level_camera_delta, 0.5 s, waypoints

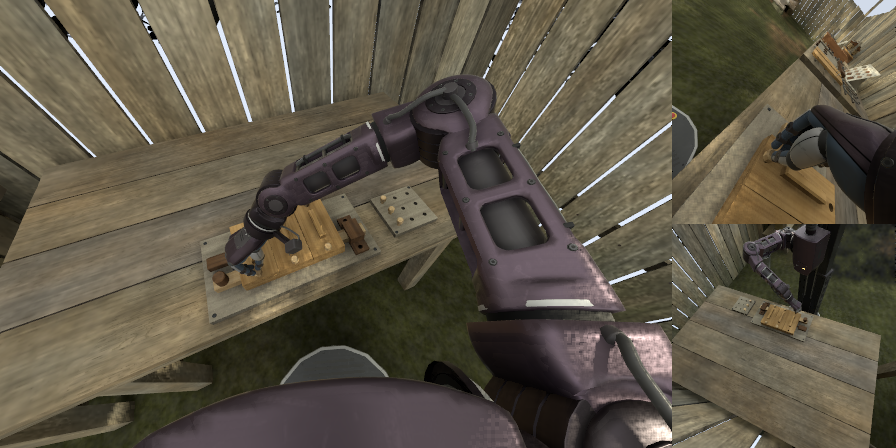R -176 447 201, 0 100 0, -91 0 -41, 0, tips 12 33 105, 20 45 106, 5 45 106, -8 33 55, -18 32 50. Base. Camera 537, 0 82 58, 100 0 0

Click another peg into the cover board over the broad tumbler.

R500516500t501508498i499494498m500494499r500500497l500500498 B500500500
